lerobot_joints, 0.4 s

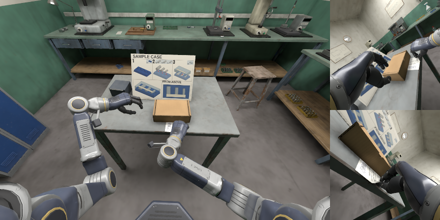R joints 19 23 -81 94 -51 -89 63, 506 -77 27, 48 -41 -77, 83 -7 55, 0, tips 17 38 124, 23 49 125, 5 48 124, -10 43 56, -22 42 51. L joints 15 30 9 92 67 -95 -58, 531 158 151, 29 -49 -82, -42 71 -57, 30, tips 15 -25 124, 24 -69 125, 6 -69 125, -10 -41 66, -21 -39 59. Torso joints 552. Base. Camera 116 3 593, 68 2 -73, 3 -100 0
{"right_j1.pos": 19.3, "right_j2.pos": 22.6, "right_j3.pos": -80.8, "right_j4.pos": 94.0, "right_j5.pos": -51.1, "right_j6.pos": -88.6, "right_j7.pos": 63.3, "right_grip.pos": 0, "right_thumb_x.pos": 16.6, "right_thumb_y.pos": 38.0, "right_thumb_z.pos": 124.2, "right_index_x.pos": 23.5, "right_index_y.pos": 48.6, "right_index_z.pos": 125.1, "right_middle_x.pos": 5.2, "right_middle_y.pos": 48.1, "right_middle_z.pos": 123.8, "right_ring_x.pos": -10.1, "right_ring_y.pos": 42.6, "right_ring_z.pos": 55.8, "right_little_x.pos": -21.9, "right_little_y.pos": 41.7, "right_little_z.pos": 50.9, "left_j1.pos": 14.6, "left_j2.pos": 30.5, "left_j3.pos": 9.1, "left_j4.pos": 91.6, "left_j5.pos": 66.6, "left_j6.pos": -95.1, "left_j7.pos": -58.5, "left_grip.pos": 31, "left_thumb_x.pos": 14.6, "left_thumb_y.pos": -24.7, "left_thumb_z.pos": 124.1, "left_index_x.pos": 23.9, "left_index_y.pos": -69.5, "left_index_z.pos": 125.1, "left_middle_x.pos": 6.5, "left_middle_y.pos": -69.0, "left_middle_z.pos": 125.1, "left_ring_x.pos": -9.8, "left_ring_y.pos": -40.5, "left_ring_z.pos": 65.9, "left_little_x.pos": -21.5, "left_little_y.pos": -39.2, "left_little_z.pos": 59.5, "t1.pos": 552.0, "forward.pos": 0.0, "left.pos": 0.0, "turn_left.pos": 0.0}

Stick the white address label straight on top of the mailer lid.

{"right_j1.pos": 19.0, "right_j2.pos": 22.6, "right_j3.pos": -80.7, "right_j4.pos": 94.7, "right_j5.pos": -51.1, "right_j6.pos": -89.2, "right_j7.pos": 62.9, "right_grip.pos": 0, "right_thumb_x.pos": 14.3, "right_thumb_y.pos": 56.1, "right_thumb_z.pos": 117.0, "right_index_x.pos": 20.1, "right_index_y.pos": 37.6, "right_index_z.pos": 120.3, "right_middle_x.pos": 5.4, "right_middle_y.pos": 42.9, "right_middle_z.pos": 120.5, "right_ring_x.pos": -10.2, "right_ring_y.pos": 42.8, "right_ring_z.pos": 55.4, "right_little_x.pos": -21.2, "right_little_y.pos": 40.9, "right_little_z.pos": 51.6, "left_j1.pos": 14.6, "left_j2.pos": 30.5, "left_j3.pos": 9.1, "left_j4.pos": 91.5, "left_j5.pos": 66.6, "left_j6.pos": -95.0, "left_j7.pos": -58.6, "left_grip.pos": 31, "left_thumb_x.pos": 14.7, "left_thumb_y.pos": -24.4, "left_thumb_z.pos": 124.1, "left_index_x.pos": 23.2, "left_index_y.pos": -69.6, "left_index_z.pos": 124.9, "left_middle_x.pos": 6.5, "left_middle_y.pos": -69.2, "left_middle_z.pos": 125.2, "left_ring_x.pos": -9.8, "left_ring_y.pos": -40.5, "left_ring_z.pos": 66.0, "left_little_x.pos": -21.3, "left_little_y.pos": -39.2, "left_little_z.pos": 59.6, "t1.pos": 552.2, "forward.pos": -0.1, "left.pos": 0.0, "turn_left.pos": 0.0}
